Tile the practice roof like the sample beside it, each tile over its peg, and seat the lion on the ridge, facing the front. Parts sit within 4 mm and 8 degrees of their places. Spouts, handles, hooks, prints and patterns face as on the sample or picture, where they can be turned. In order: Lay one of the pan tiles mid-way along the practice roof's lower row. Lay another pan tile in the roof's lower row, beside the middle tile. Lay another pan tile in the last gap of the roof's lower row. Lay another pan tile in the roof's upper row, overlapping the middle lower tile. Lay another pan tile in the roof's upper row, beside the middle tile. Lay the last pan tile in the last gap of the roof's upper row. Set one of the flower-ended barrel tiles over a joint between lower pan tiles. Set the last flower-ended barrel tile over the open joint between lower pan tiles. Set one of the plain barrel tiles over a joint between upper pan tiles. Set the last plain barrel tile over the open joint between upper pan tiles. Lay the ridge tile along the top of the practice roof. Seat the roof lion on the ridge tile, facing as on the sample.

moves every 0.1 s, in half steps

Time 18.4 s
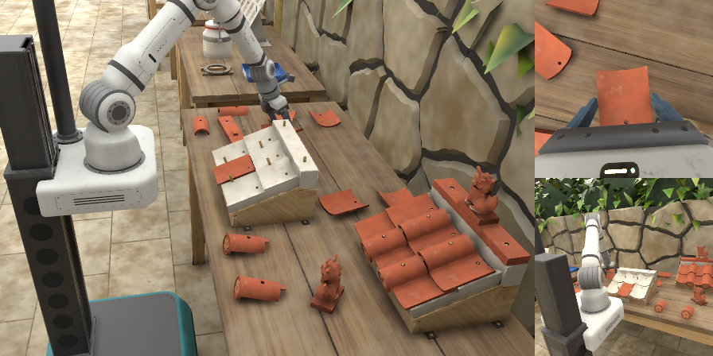C533 R521701657533593516557494418095e458579606

R486426486485442494500
R485428483486438492500
R480428479487436489500
R477432476491434486500
R473436470489434483500
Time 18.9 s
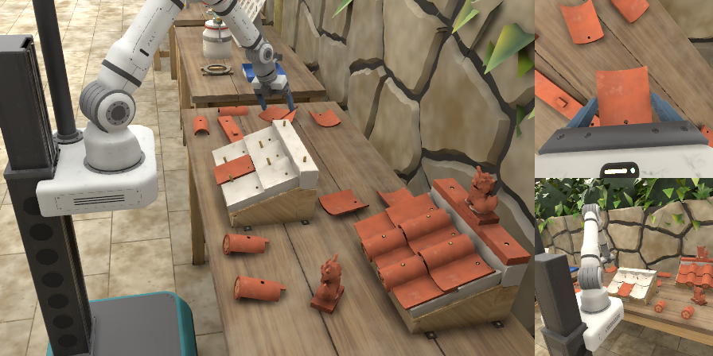C533 R517684651531592524590480461095e450566595

R469442464488436480500
R465450456485438479500
R461458451480438479500
R458468447477438482500
R455478446476438484500
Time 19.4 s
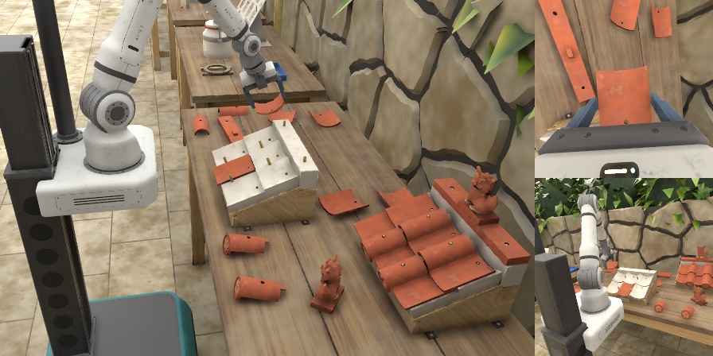C533 R508673641533591527592463512095e439555583

R452486443473440485500
R452492441473440485500
R452496441472440489500
R452502441472440495500
R452506443470440501500
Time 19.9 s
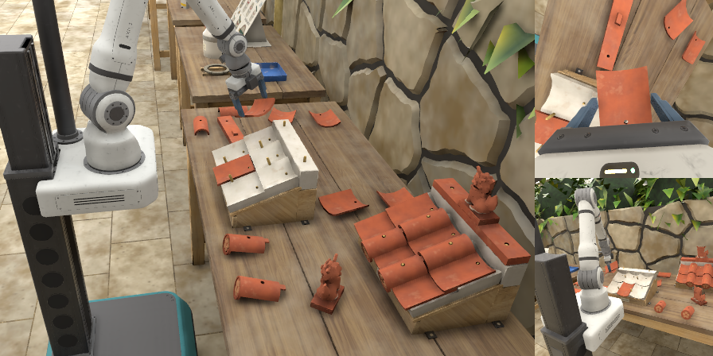C533 R495672624527594521564466569095e430549574

R450508442470440505500
R451510444470440510500
R451512444471442514500
R452514447474440518500
R450518446478440519500
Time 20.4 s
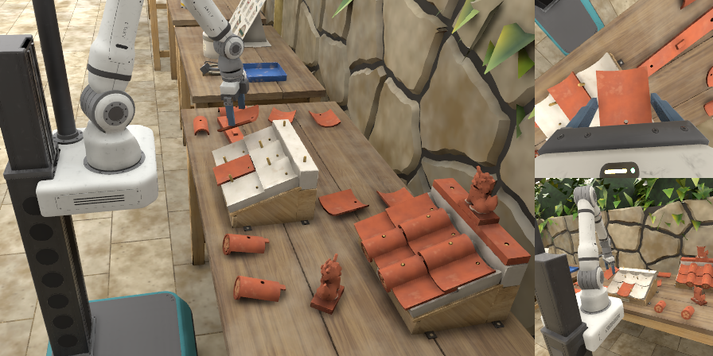C533 R482675610509599507520491598095e427548571

R450522446484440519500
R453528450486444518500
R464542460492454514500
R477554472496466509500
R493550484499480504500
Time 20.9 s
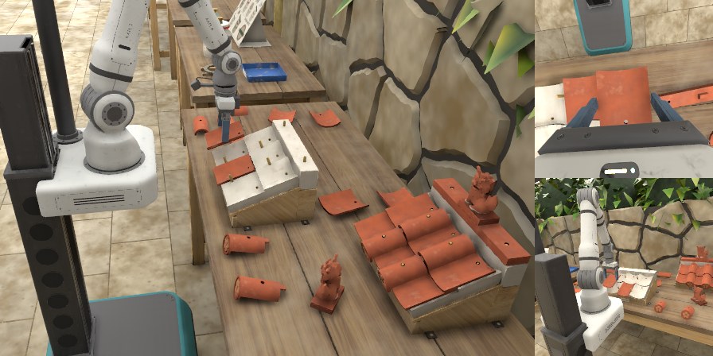C533 R473686600495600499480500598095e432549572

R502534494
R504516500500498500500
hold
hold
hold
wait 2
